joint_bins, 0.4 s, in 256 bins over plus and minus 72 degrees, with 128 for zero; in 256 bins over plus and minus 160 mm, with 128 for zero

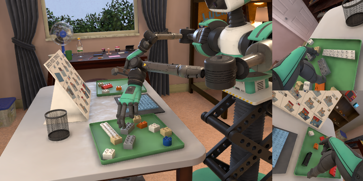R joints 122 100 -106 131 60 -74 57, 447 -397 116, -2 0 -100, 92 -39 -2, 72, tips 15 -12 123, 15 106 124, 6 43 79, -10 40 66, -21 39 59. L joints 94 19 -87 80 47 -102 108, 617 88 53, 0 1 -100, -64 -77 -1, 76, tips 15 -1 124, 24 -92 125, 6 -92 125, -10 -40 66, -21 -39 60. Torso joints 172. Base. Camera 830 967 459, -26 -92 -30, -96 29 -4

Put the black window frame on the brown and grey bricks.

127 128 127 128 127 129 129 147 128 136 129 128 119 129 128 128 126 128 128 128 128 128 128 126 128 128 128 127 130 129 201 128 128 128 128 128 128 128 128 128 128 128 128 128 128 128 128 128 128 128
